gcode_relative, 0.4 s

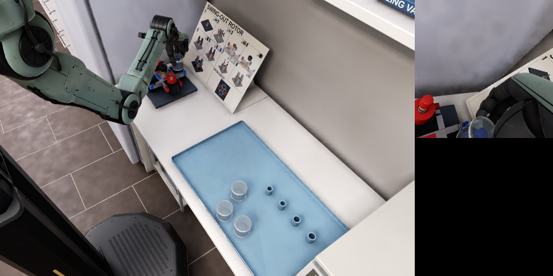R 615 394 130, 2 0 -100, 80 61 2, 43, tips 19 25 149, 31 87 150, 8 88 150, -13 51 67. Base. Camera 91 -565 949, 36 51 -79, 81 -59 -2

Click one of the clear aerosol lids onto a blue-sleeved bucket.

G91 G1 X1.3 Y-0.2 Z-13.0 A0.1 B-0.1 C0.0 S28.4
